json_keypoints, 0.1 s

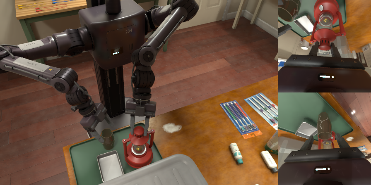R 447 -243 114, 39 31 -87, -62 79 0, 78. L 560 -146 193, 44 -33 -84, 60 80 0, 40. Base. Camera 979 -385 915, -60 34 -72, 49 87 1
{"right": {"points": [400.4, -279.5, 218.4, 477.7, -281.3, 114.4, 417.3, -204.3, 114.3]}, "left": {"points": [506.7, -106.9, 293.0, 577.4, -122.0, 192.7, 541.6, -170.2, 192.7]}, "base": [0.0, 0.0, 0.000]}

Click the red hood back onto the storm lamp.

{"right": {"points": [403.5, -280.2, 217.7, 480.6, -282.0, 113.5, 420.2, -204.9, 113.5]}, "left": {"points": [508.2, -108.5, 276.4, 572.8, -127.0, 174.2, 544.6, -164.6, 174.1]}, "base": [0.2, -0.1, 0.000]}
